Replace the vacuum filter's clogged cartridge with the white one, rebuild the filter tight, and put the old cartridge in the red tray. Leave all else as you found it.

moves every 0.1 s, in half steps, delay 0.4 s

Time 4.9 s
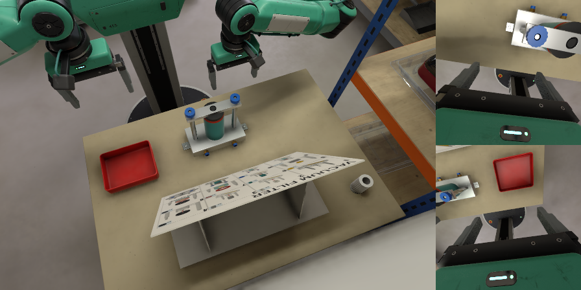C563 R432621346500600501406501466110e345588318 L504651380499600500406499467110e576633424

Re503516500 Le505506486
Re503512500 L498500503e504504491
L498500503e504504495
Le502502497
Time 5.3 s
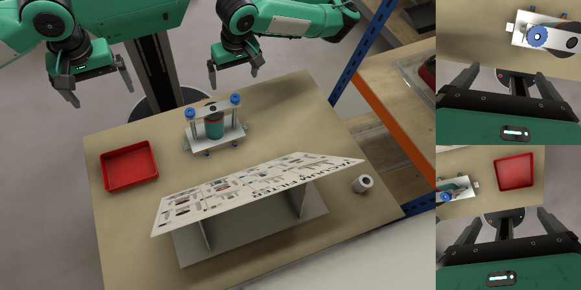C563 R432621346500600501406501465110e346591318 L504651380499600500406499467110e578634420

hold
hold
hold
B497500500
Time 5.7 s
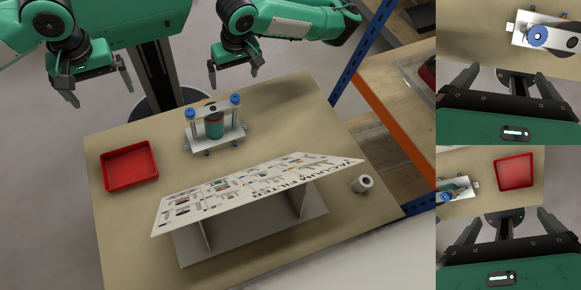C563 R432621346500600501406501465110e347593318 L504651380499600500406500467110e579635418

B487500500
B475500500
B470500500
B476500500
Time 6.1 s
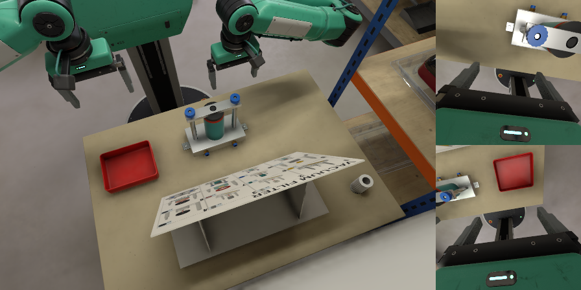C563 R432621346500600501406501465110e347593318 L504651380499600500406499467110e579635418

hold
R504506488
hold
hold
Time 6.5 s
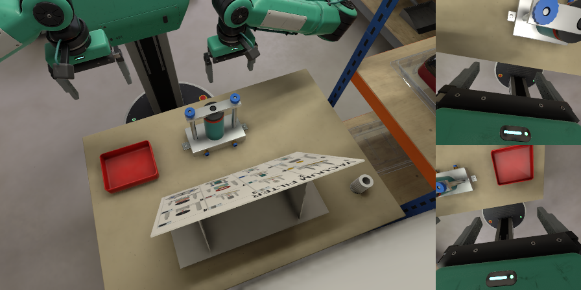C563 R429621354500600501406501465110e344593326 L501651388499600500406500467110e576635426

hold
hold
hold
hold
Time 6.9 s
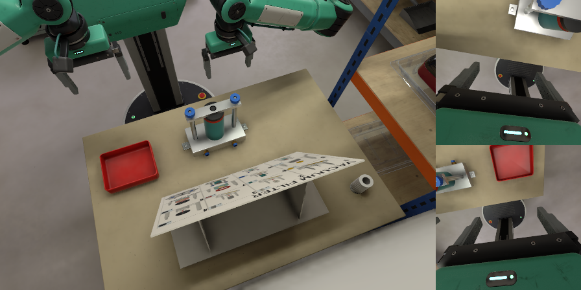C563 R428622355500600501406501466110e343594328 L501651389499600501406500467110e575635428

hold
hold
L501482488498498499465e501482488
L505464474e504456481
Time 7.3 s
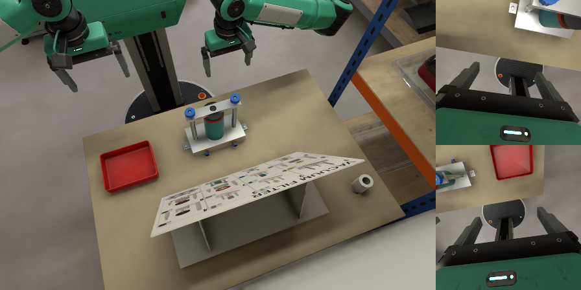C563 R428621357500600500406501465110e343593328 L500651391499600500406500467110e575635429

L507448458500496500500e508426476
L509438444500494500500e511402476
L511430433500492500500e505394471
L513428427500492500500e501392476
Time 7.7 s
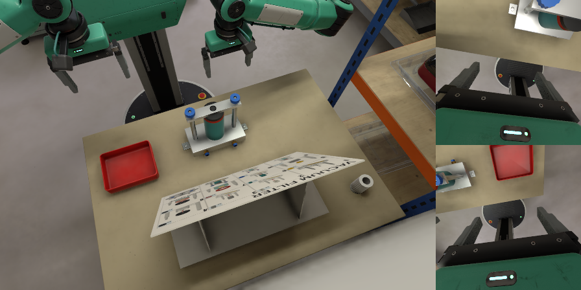C563 R428621357500600501406501465110e343594328 L500649390500600500406500466110e575633428

Re500500500 L512442424499492502500e493410477
L513460427497492500500e489430479
L509486452498494499500e491458486
L505500476e495480494
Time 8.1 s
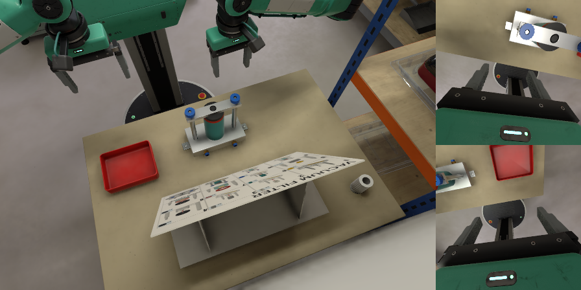C563 R428621356500600501406501465110e343594328 L503637377500600501407500462075e577614422

L502508491e498490499
L499508494e502488504
L500506497
hold
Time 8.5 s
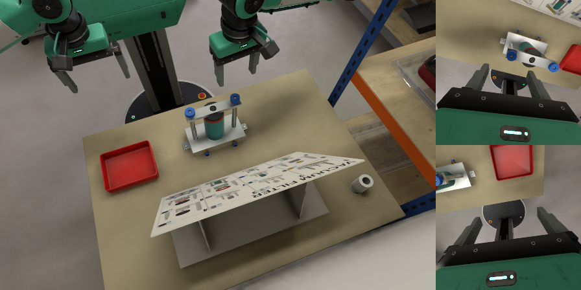C563 R428621356500600501406501465110e343593328 L505629363500600501410500457075e575598418

hold
hold
hold
hold
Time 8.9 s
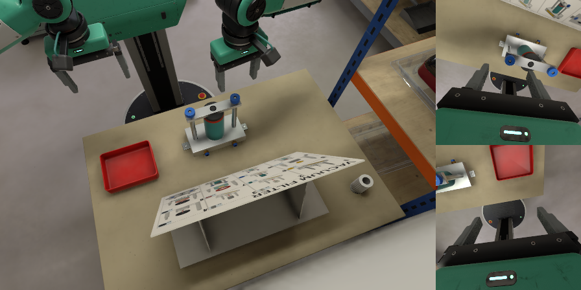C563 R428621357500600501406501465110e343594328 L505631361500600500410500457075e575596418

L498498503
L496496505
hold
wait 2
L499508502500516500465
